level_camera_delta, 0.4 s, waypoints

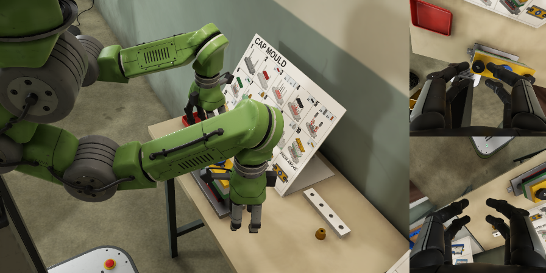R 93 712 517, 0 100 0, 0 0 100, 30, tips 18 -23 146, 18 23 146, -18 23 146, -18 -23 146. L 18 740 822, 0 100 0, 67 0 -74, 30, tips 18 23 146, 18 -23 147, -18 -23 147, -18 23 147. Base. Camera 920, 1 68 73, 100 -2 0

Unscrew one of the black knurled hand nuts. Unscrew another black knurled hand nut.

R494516607500590499501t500500500i500500500m500500500r500500500 L500500501500500500501t500500500i500499500m500499500r500501500 B500500500
